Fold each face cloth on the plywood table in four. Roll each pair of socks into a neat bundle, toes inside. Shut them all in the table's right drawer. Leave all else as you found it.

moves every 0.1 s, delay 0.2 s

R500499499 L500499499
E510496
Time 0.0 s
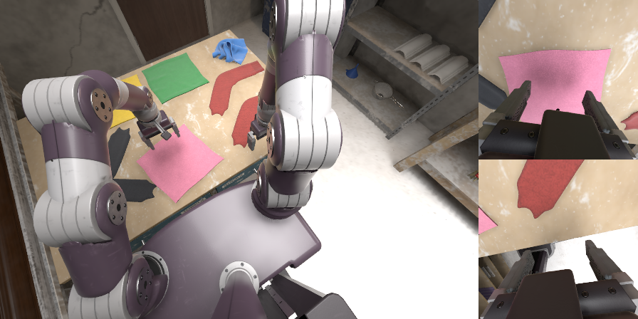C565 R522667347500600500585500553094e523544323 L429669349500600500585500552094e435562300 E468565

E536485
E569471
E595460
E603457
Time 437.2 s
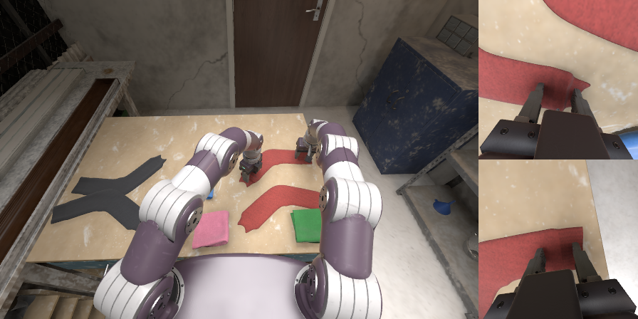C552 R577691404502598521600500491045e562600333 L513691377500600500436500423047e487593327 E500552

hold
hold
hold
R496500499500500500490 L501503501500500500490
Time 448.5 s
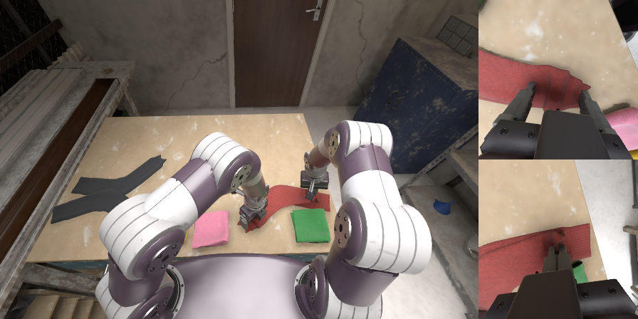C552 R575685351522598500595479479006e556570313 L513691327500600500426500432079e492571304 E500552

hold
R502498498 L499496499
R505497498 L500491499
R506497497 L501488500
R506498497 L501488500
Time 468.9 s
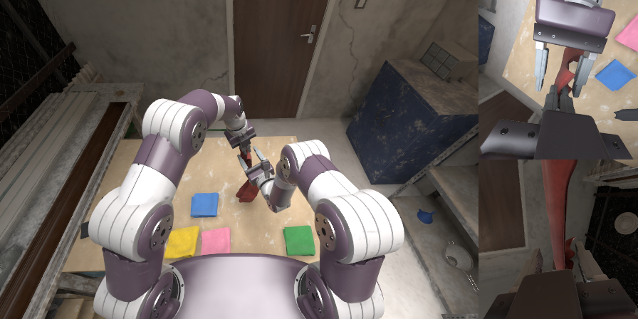C552 R508653380458500591412526459060e535585315 L508648377523597511412526459007e473560314 E500552

R501500498
hold
hold
hold
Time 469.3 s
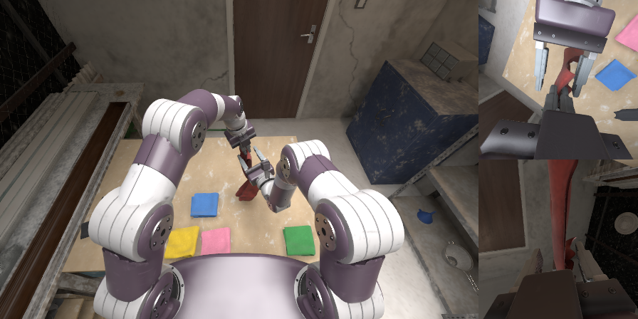C552 R508653380458500591412526459060e535586315 L508648377523597511412526459007e473560314 E500552

hold
hold
hold
hold
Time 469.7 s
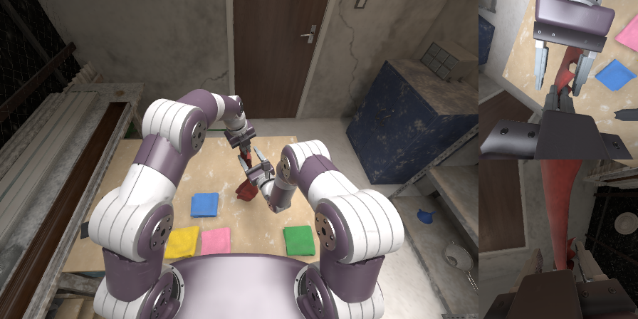C552 R508653380458500591412526459060e535586315 L508648377523597511412526459007e473560314 E500552

hold
hold
hold
hold
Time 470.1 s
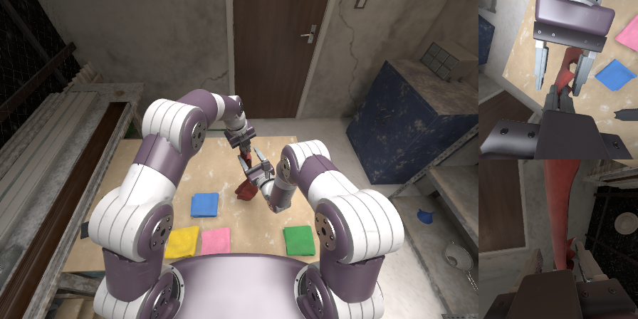C552 R508653380458500591412526459060e535586315 L508648377523597511412526459007e473560314 E500552

hold
hold
R499499499500500500466
hold
hold
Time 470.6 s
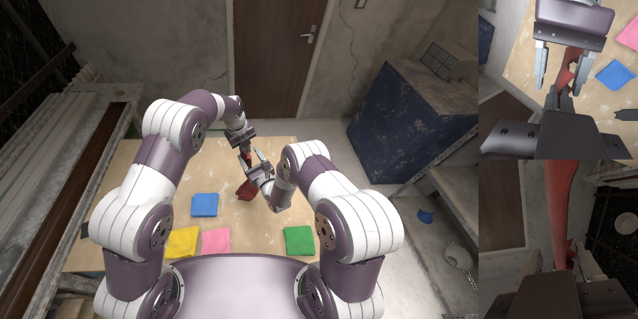C552 R508653380458500591412526459060e535586315 L508648377523597511412526459007e473560314 E500552

hold
hold
hold
hold
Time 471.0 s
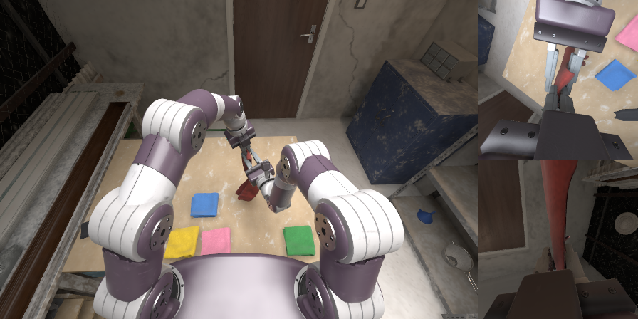C552 R508653380458500591412526459026e535586315 L508648377523597511412526459007e473560314 E500552

hold
hold
R500499499500500500474
hold
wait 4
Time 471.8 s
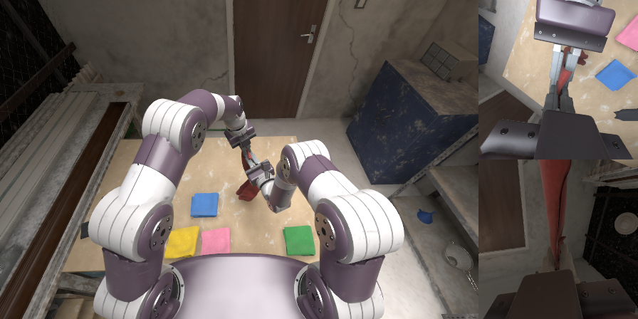C552 R508654380458500591412526459010e535586315 L508648377523597511412526459007e473560314 E500552

hold
hold
hold
hold
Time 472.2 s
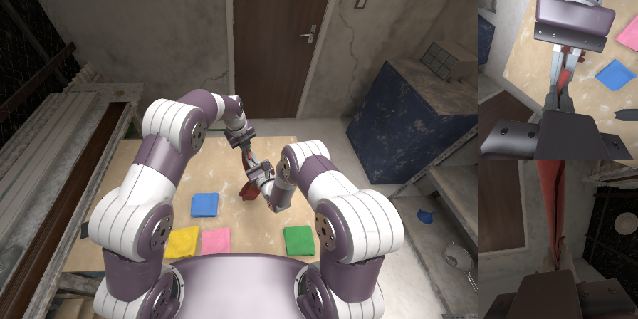C552 R508654380458500591412526459010e535586315 L508648377523597511412526459007e473560314 E500552

hold
hold
hold
hold
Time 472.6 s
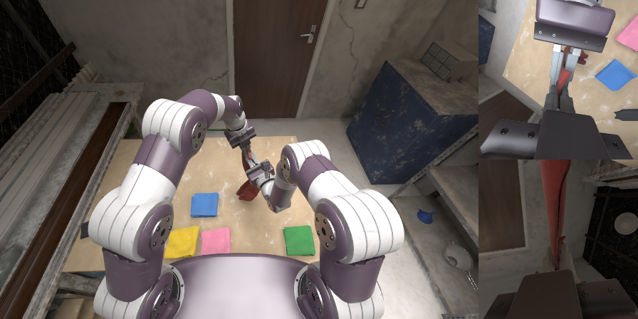C552 R508654380458500591412526459010e535586315 L508648377523597511412526459007e473560314 E500552

hold
hold
hold
hold
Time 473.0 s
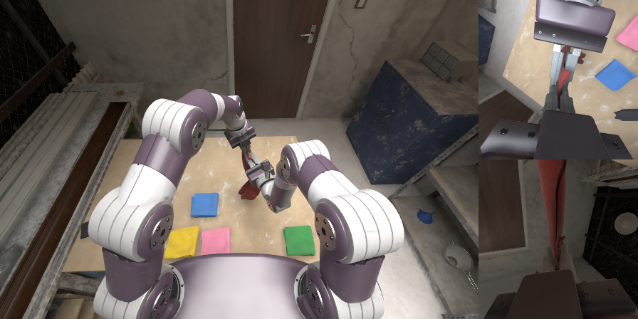C552 R508654380458500591412526459010e535586315 L508648377523597511412526459007e473560314 E500552

hold
hold
hold
hold
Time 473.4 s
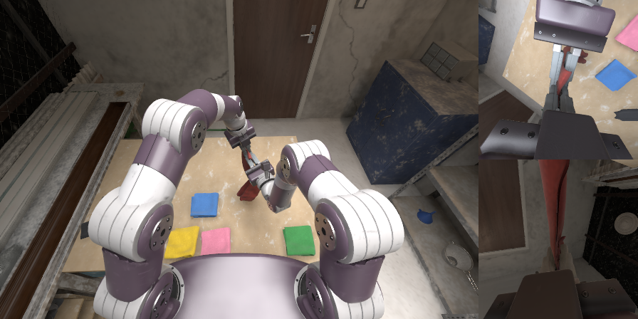C552 R508654380458500591412526459010e535586315 L508648377523597511412526459007e473560314 E500552

L500500498500501500533
hold
L499499499
hold
